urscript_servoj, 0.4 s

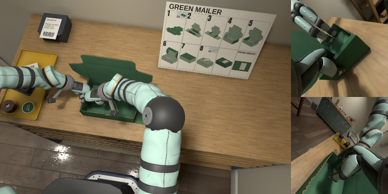R joints 121 28 -134 90 25 30 66, 465 40 102, -4 10 -99, 0 99 10, 56, tips 13 5 104, 18 74 105, 4 74 105. L joints 111 39 -138 87 21 24 54, 527 98 36, 14 1 -99, -7 100 0, 5, tips 12 -33 103, 17 -49 104, 5 -51 104. Torso joints 260. Base. Camera 214 -200 950, 34 5 -94, 14 -99 0
servoj([2.1056, 0.4852, -2.3307, 1.5710, 0.4343, 0.5194, 1.1509]) # right
rq_move(77) # right
set_thumb([0.013, 0.005, 0.104]) # right
set_index([0.018, 0.074, 0.105]) # right
set_middle([0.004, 0.074, 0.105]) # right
servoj([1.9297, 0.6775, -2.4165, 1.5227, 0.3613, 0.4133, 0.9369]) # left
rq_move(240) # left
set_thumb([0.012, -0.033, 0.103]) # left
set_index([0.017, -0.049, 0.104]) # left
set_middle([0.005, -0.051, 0.104]) # left
set_torso([0.260])
set_base([0.000, 0.000, 0.0000])

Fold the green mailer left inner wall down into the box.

servoj([2.1010, 0.4809, -2.3209, 1.5704, 0.4364, 0.5052, 1.1566]) # right
rq_move(119) # right
set_thumb([0.013, 0.010, 0.104]) # right
set_index([0.018, 0.069, 0.105]) # right
set_middle([0.004, 0.072, 0.105]) # right
servoj([1.9290, 0.6773, -2.4166, 1.5216, 0.3604, 0.4155, 0.9363]) # left
rq_move(255) # left
set_thumb([0.016, -0.063, 0.086]) # left
set_index([0.017, -0.027, 0.092]) # left
set_middle([0.004, -0.036, 0.096]) # left
